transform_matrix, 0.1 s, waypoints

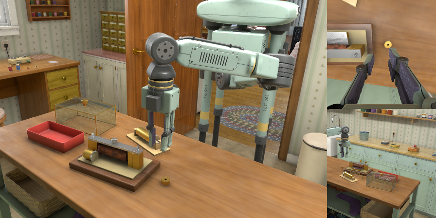R 775 -55 971, 1 0 -100, 3 100 0, 30. Base. Camera 1394 254 1331, -84 -41 -36, -44 90 2
matrix: -1.000 0.026 0.005 0.775 0.026 1.000 -0.001 -0.055 -0.005 -0.001 -1.000 0.971; gripper: 0.030
base: 0.000 0.000 0.000

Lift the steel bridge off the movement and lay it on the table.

matrix: -1.000 0.018 0.000 0.775 0.018 1.000 -0.003 -0.097 0.000 -0.003 -1.000 0.976
base: 0.000 0.001 0.000
